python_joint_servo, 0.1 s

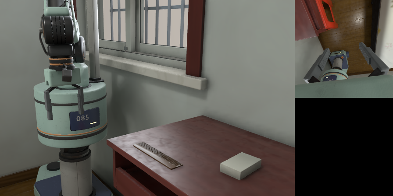R joints 31 34 9 97 -5 47 -19, 561 -230 96, 5 0 -100, 0 -100 0, 80. Torso joints 55. Camera 1332 -500 350, -78 57 -26, 58 81 1
arm.servo_j([0.535, 0.590, 0.162, 1.688, -0.094, 0.828, -0.339])
arm.gripper.move(0.080)
torso.move(0.055)

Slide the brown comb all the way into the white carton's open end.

arm.servo_j([0.468, 0.615, 0.179, 1.674, -0.076, 0.708, -0.275])
arm.gripper.move(0.058)
